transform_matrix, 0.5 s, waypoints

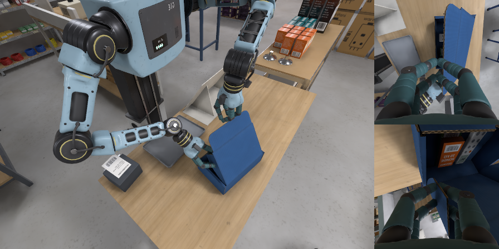R 385 -148 936, 75 9 -65, 16 94 31, 0, tips 18 -6 130, 19 8 131, -19 9 131, -19 -5 130. L 374 -25 1090, -7 3 -100, 93 -36 -7, 0, tips 18 8 131, 19 -5 131, -19 -5 131, -19 7 131. Base. Camera 522 -482 1566, -39 54 -74, 84 53 -6
right matrix: -0.637 0.160 0.754 0.385 0.336 0.938 0.085 -0.148 -0.693 0.308 -0.652 0.936; gripper: 0.000; thumb: 0.018 -0.006 0.130; index: 0.019 0.008 0.131; middle: -0.019 0.009 0.131; ring: -0.019 -0.005 0.130
left matrix: 0.357 0.932 -0.068 0.374 0.934 -0.356 0.026 -0.025 0.000 -0.072 -0.997 1.090; gripper: 0.000; thumb: 0.018 0.008 0.131; index: 0.019 -0.005 0.131; middle: -0.019 -0.005 0.131; ring: -0.019 0.007 0.131
base: 0.000 0.000 0.000

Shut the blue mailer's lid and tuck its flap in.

right matrix: -0.636 0.159 0.755 0.386 0.336 0.938 0.085 -0.148 -0.694 0.308 -0.650 0.935; thumb: 0.018 0.004 0.126; index: 0.019 -0.017 0.115; middle: -0.019 -0.017 0.115; ring: -0.019 0.012 0.121
left matrix: 0.332 0.941 -0.069 0.384 0.943 -0.331 0.024 -0.028 0.000 -0.074 -0.997 1.071; thumb: 0.018 0.006 0.130; index: 0.019 -0.001 0.129; middle: -0.019 -0.001 0.129; ring: -0.019 0.003 0.129
